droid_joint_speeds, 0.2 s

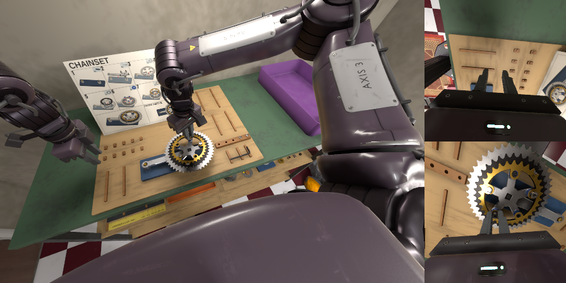R joints 116 18 -114 99 -71 22 -39, 465 -48 951, -1 0 -100, -48 88 1, 12. L joints 126 51 -125 108 -78 19 52, 464 269 970, 0 0 -100, 100 0 0, 30. Torso joints 689. Base. Camera 123 -22 1389, 53 -19 -83, -33 -94 0

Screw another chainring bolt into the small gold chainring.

[0.00, 0.03, 0.02, 0.04, -0.01, -0.05, 2.23, 0.92, 0.00, -0.01, 0.00, 0.00, -0.01, 0.01, 0.00, 0.73, -0.003, 0.000, 0.000, 0.00]
